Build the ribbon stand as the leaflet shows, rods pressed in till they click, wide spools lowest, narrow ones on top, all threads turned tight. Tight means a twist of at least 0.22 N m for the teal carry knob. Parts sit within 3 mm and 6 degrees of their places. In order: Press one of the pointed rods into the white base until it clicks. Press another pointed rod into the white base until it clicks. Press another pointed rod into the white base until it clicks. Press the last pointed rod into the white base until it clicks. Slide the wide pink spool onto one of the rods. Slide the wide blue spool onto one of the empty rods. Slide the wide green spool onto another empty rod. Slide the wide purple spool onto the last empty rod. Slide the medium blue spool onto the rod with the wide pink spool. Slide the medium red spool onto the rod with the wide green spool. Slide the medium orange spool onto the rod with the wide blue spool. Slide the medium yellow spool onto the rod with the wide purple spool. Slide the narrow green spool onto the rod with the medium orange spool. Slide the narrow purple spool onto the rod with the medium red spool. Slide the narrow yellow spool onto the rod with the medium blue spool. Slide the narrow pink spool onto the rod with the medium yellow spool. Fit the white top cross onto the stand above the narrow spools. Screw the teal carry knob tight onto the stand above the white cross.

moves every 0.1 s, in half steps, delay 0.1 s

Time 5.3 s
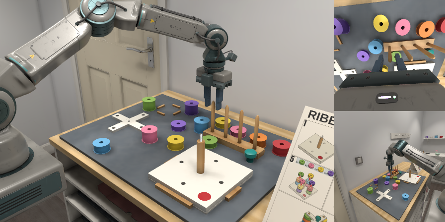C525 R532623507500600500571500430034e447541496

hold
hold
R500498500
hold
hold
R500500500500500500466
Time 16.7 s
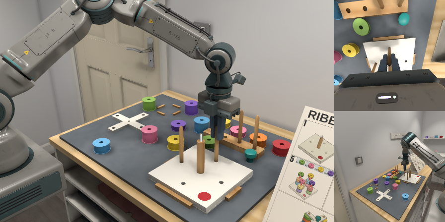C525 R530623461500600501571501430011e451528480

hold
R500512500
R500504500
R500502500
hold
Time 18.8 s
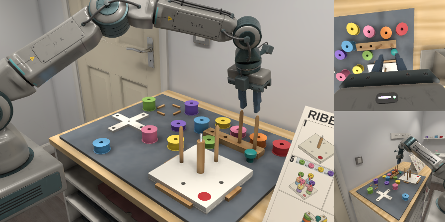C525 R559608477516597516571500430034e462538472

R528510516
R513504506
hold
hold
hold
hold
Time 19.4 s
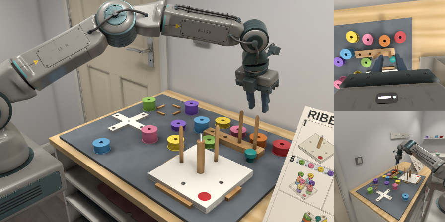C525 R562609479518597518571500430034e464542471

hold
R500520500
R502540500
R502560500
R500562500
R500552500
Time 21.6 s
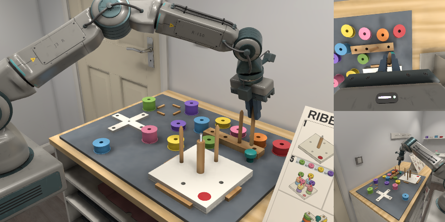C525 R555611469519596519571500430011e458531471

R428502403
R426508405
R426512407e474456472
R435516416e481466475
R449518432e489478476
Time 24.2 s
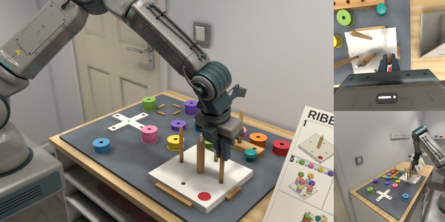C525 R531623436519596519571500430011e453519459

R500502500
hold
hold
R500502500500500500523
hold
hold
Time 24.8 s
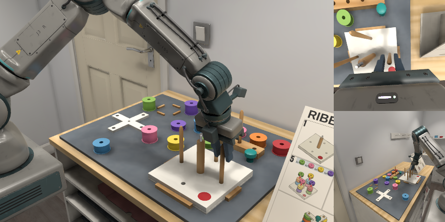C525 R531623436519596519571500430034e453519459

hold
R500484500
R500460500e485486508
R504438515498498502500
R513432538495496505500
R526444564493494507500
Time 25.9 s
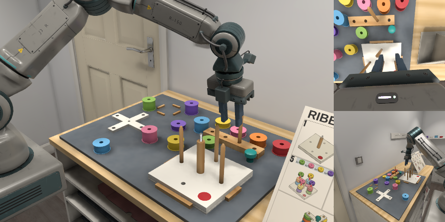C525 R540607459509599511577500436034e453525473

R539504596489492509500
R541506596489492509500
R537510588489492507500
R531514571491494505500
R520514547496496501500
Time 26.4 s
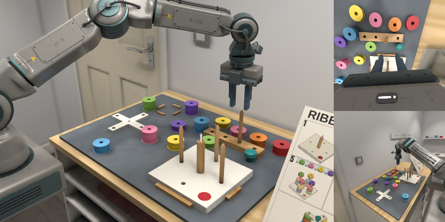C525 R549608482501600501581500442034e462543477

R513510526
R504502513500498500500
hold
hold
hold
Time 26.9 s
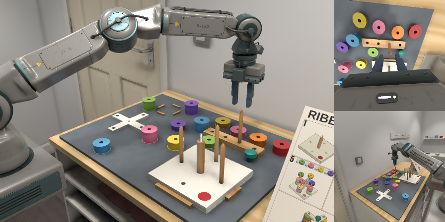C525 R552610488500600500582500443034e464547477

hold
hold
R502520500
R502542498
R500560500
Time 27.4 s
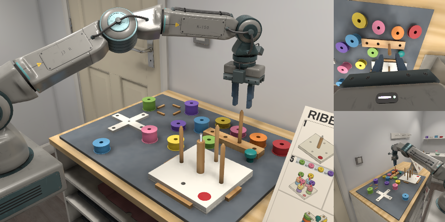C525 R552614487500600500582500443034e464548477

R500562500e502524514
R500552500
R500538500
R500518500
hold
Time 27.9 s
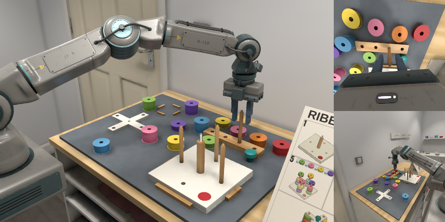C525 R552625487500600500582500443034e465553479

hold
hold
R500500500
R500500500500500500466
hold
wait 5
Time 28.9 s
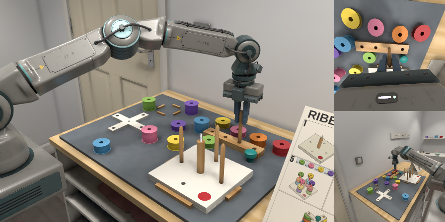C525 R552625487500600500582500443011e465553479

hold
R500484500
R500456500
R498422498
R495400495
R491386489
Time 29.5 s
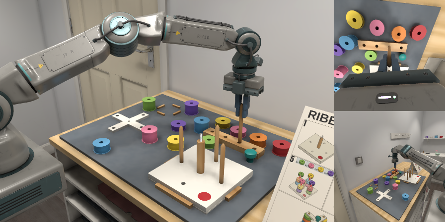C525 R552615487500600500582500443011e464547477

R486384484
R477386473
R468392465e469438492
R456402454e458428496
R445414442e446420497
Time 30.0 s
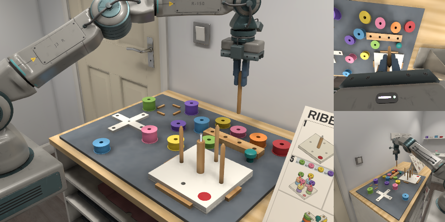C525 R547586481501600500582500443011e457532474

R435434431500502502500e436416495
R426454419e430418493
R423480415500500502500e429424490
R421502413e431434487
R423522415e438444483
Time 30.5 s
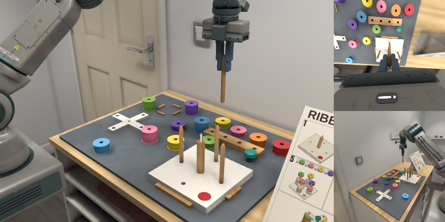C525 R530574463500600500582500443011e440512472

R424542419e448454483
R431558426e460464484
R436572433e474476486
R446584440500500500500e487488488
R453594447e501498492
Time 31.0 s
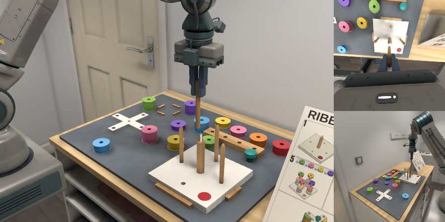C525 R512587444500600500582500443011e430504468

R463600461e517508496
R474602472e528518500
R484590482e532522502
R493566491500498500500e528520504
R496540497
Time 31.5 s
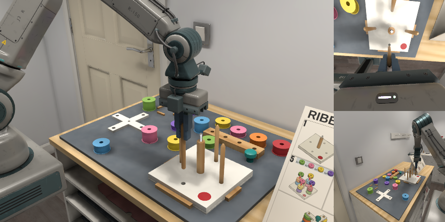C525 R505611435500600500582500443011e436507468

R498520500500500500500
R500510500
hold
R500500500
hold
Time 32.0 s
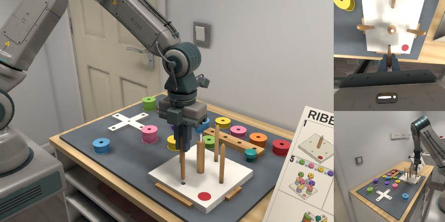C525 R505615435500600500582500443011e438509468

hold
hold
R500508500
R500516498
R500522498
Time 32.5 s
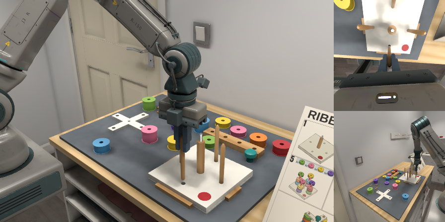C525 R505617435500600500582500443011e438509468

R500522500
R500524500
R500528500
R500530500
R500526500
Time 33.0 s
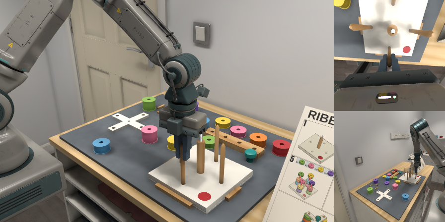C525 R505623435500600500582500443011e441511468

R500518500
R500516500
R500508500
R500500500
R500498500
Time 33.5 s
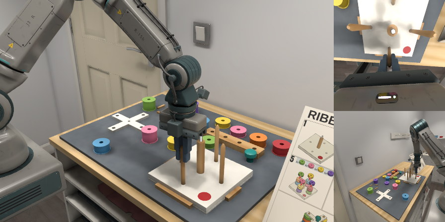C525 R505623435500600500582500443011e441512468

hold
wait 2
R500498500502500500540
R500498500502500498540
R500498500500500498540
R498500500500500500527
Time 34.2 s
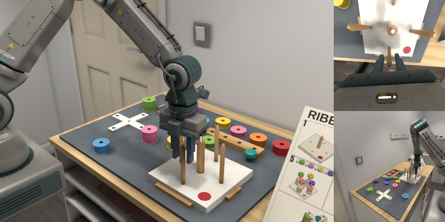C525 R505623435501600501582500443051e441511467

hold
R500500500
R500494500
R497466504496494501500e482492512
R494436513491486505500
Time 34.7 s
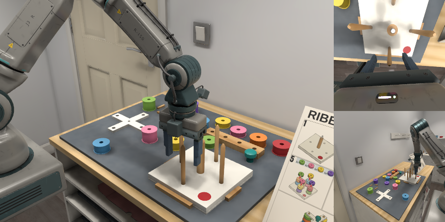C525 R504622435500600501582500443074e440510468

R485424538487478508500
R476432561485474510500
R469456583481472509500
R465478594479470509500
R462500598479468507500e449510564
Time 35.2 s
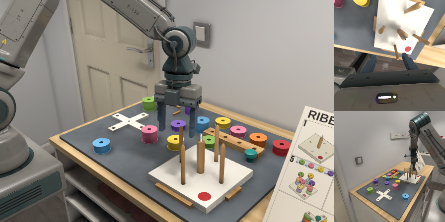C525 R499607448495599487592500461074e426506477

R465512594479468507500
R465522592477468507500
R468528590477468505500
R468534590477468503500
R468536588478468501500e456538569
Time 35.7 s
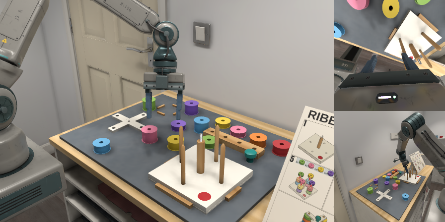C525 R490611472496594467599500488074e415511493

R468542588478468501500e454546570
R468546588478468499500
R468552586480470499500
R471554583480472497500
R477556567484476496500
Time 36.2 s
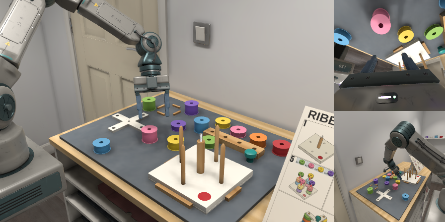C525 R482623494508586450599500515074e404524510

R483552550488480496500
R491534525
R497514510498496500500
hold
hold
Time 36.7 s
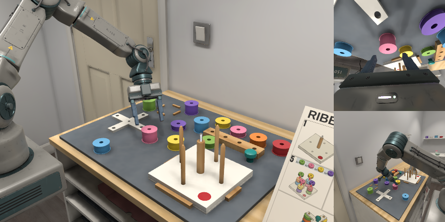C525 R479632502515582445596500527074e401531515

hold
R498522498e500518512
R496546497
R496556499
R500544500
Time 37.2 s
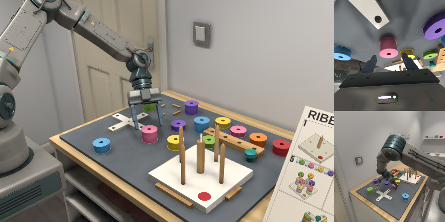C525 R478639502515582445596500526074e402535518

R500526500500500500500
hold
hold
hold
R500500498500500500460
R500500498500500500460
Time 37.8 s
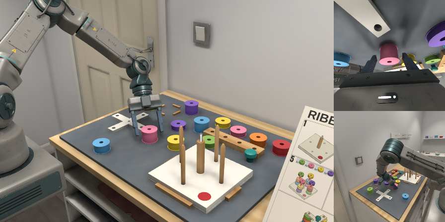C525 R478642502515582445596500526074e403537519

R500500500500500500460
R500500500500500500490
R502494500500500500490
R507472493500500500490
R518446484
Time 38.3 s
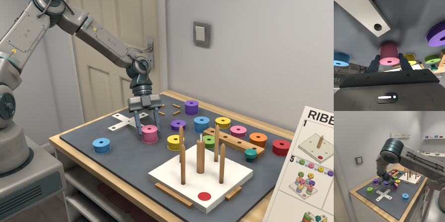C525 R478640502515582445596500526053e403536518

R537430469
R555426455
R566430444e534470470
R571432441e538476471
R571438439e542480471
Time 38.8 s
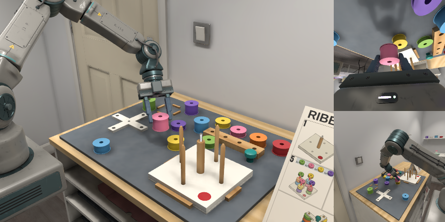C525 R492623491515582445596500526053e409527510

R575440440
R575446438
R577448436
R577450436
R578452434e555500467
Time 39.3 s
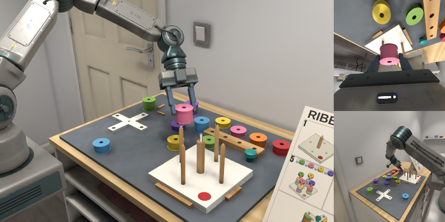C525 R511609475515582445596500527053e422523501

R578456434
R577464436498500500500
R568480445
R552498457
R530504476
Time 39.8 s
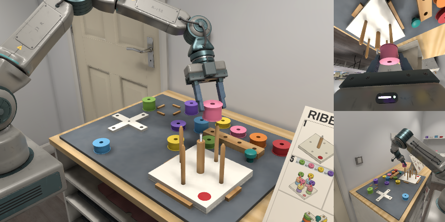C525 R529602461515582445596501526053e436525494

hold
hold
hold
hold
hold
R498510502
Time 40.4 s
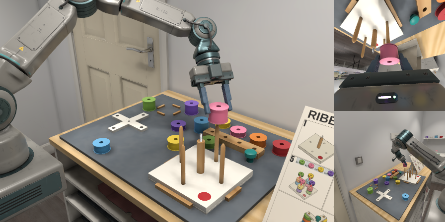C525 R530603460515582445596500527053e437526493

R495520503
R497526504
R498526502
R500534500
R500544500e508524513
